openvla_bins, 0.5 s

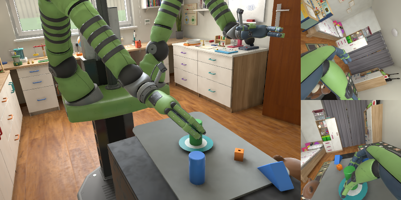R 122 77 632, 76 65 10, 2 13 -99, 58, tips 15 4 146, 23 77 144, 6 77 143. L 387 -250 847, -39 28 -88, -92 -21 34, 118, tips 15 27 141, 23 -110 144, 6 -110 144. Camera 364, -8 -93 -36

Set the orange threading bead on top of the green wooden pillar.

128 79 95 129 115 123 101 128 132 128 128 124 127 128 125 128 128 128 128 128 128 128 255 128 128 128 128 128 128 128 128 128
